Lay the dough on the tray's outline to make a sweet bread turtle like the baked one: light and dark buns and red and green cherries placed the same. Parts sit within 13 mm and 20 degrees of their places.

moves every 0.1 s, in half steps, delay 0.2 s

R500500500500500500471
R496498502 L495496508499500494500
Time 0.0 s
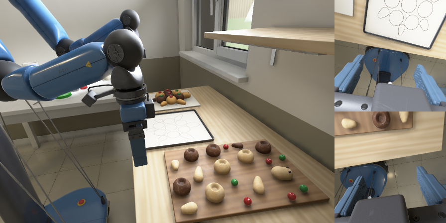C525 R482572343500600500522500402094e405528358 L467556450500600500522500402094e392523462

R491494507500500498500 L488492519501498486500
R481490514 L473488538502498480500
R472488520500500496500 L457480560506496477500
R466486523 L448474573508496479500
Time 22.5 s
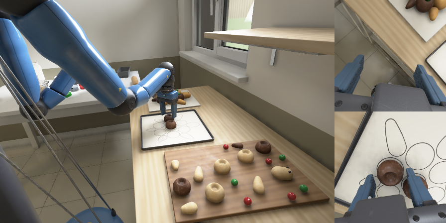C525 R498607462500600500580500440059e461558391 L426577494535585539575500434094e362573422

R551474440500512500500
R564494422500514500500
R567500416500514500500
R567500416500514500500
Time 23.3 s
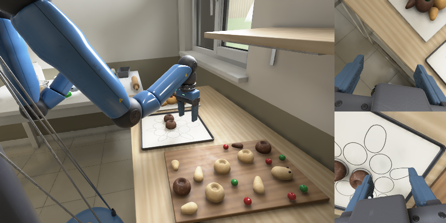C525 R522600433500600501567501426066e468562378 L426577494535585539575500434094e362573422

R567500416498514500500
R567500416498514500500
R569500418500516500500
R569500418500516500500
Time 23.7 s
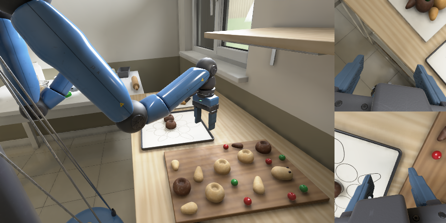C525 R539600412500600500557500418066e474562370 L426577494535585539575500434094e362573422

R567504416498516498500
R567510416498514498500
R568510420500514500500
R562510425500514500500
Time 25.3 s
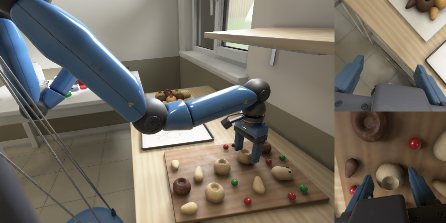C525 R565612380500600500539500408066e488557360 L426577494535585539575500434094e362573422

hold
hold
hold
hold
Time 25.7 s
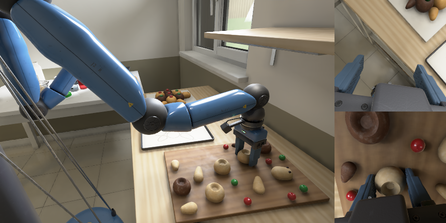C525 R565614380500600500539500408056e488557360 L426577494535585539575500434094e362573422

hold
hold
R500500500500500500497
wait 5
R498500500500500500497
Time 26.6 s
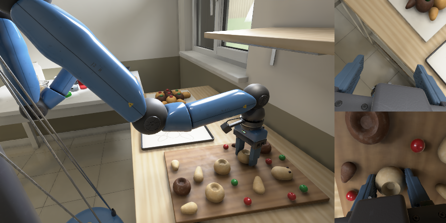C525 R565614380500600500539500408053e488557360 L426577494535585539575500434094e362573422

hold
hold
hold
R500484498
R500464500
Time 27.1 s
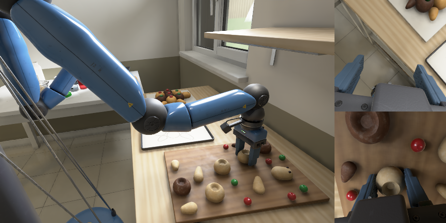C525 R565614380500600500539500408050e488557360 L426577494535585539575500434094e362573422

R500446502
R495438508
R480448528
R466464549
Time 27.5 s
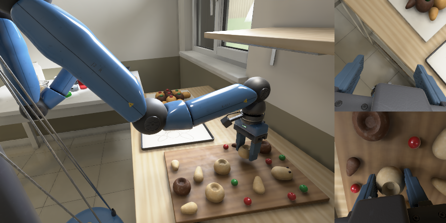C525 R565605380500600500539500408050e488557360 L426577494535585539575500434094e362573422

R454482568500500500500
R445494581
R441500585
R443500585
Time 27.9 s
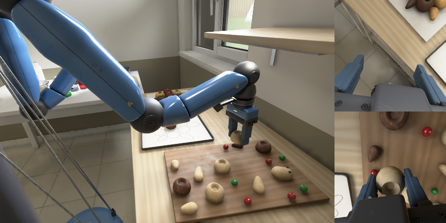C525 R556599393500600500539500408050e483559365 L426577494535585539575500434094e362573422

R443498585
R441500583
R441500585
R443498585
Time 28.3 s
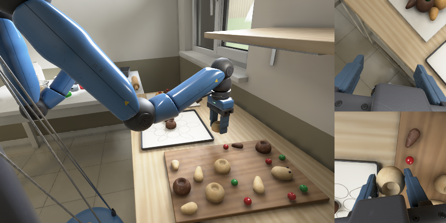C525 R545599409500600500539500408050e478560370 L426577494535585539575500434094e362573422

R443498585
R441502585
R441506585
R443508585
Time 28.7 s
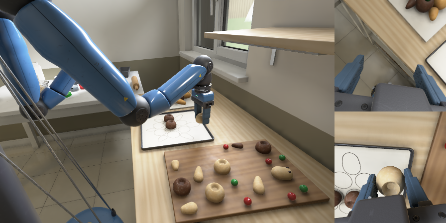C525 R532599428500600500539499408050e474560377 L426577494535585539575500434094e362573422

R445510583
R448510577
R461508557
R475506536
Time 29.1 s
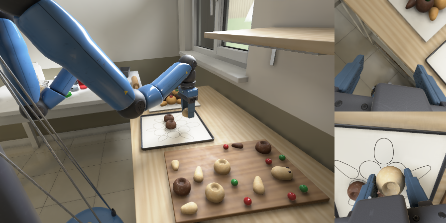C525 R518601449500600499539499408050e469557388 L426577494535585539575500434094e362573422

R487502517
hold
hold
hold
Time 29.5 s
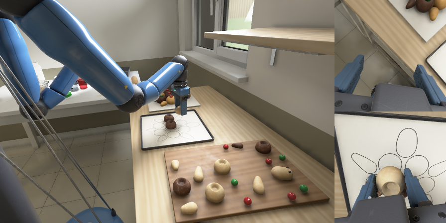C525 R513602456500600500539500408050e468555391 L426577494535585539575500434094e362573422

hold
hold
R500526500
R502554500
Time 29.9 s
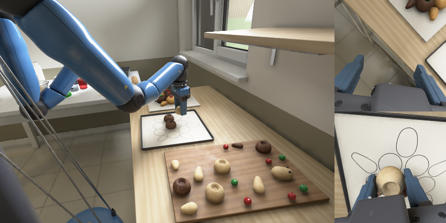C525 R513602456500600500539500408050e468555391 L426577494535585539575500434094e362573422

R502556500
R500546500
R500530500
R500516500502500500508
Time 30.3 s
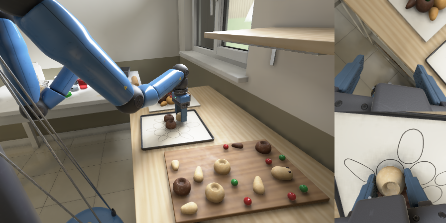C525 R513613456500600500539500408050e468556390 L426577494535585539575500434094e362573422

hold
R498500500500500500500
hold
R500500500
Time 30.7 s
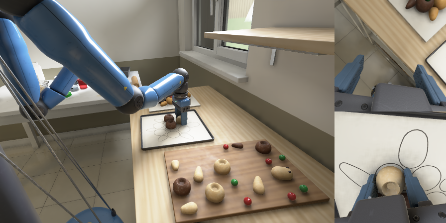C525 R513616456500600500539500408057e468556390 L426577494535585539575500434094e362573422

hold
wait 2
R500484500
R500466500
R500448498
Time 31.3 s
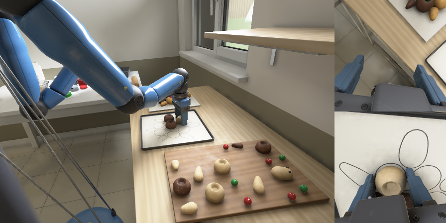C525 R513615456500600500539500408058e468556390 L426577494535585539575500434094e362573422

R501438494500500500507
R508444475
R514456453
R522476426
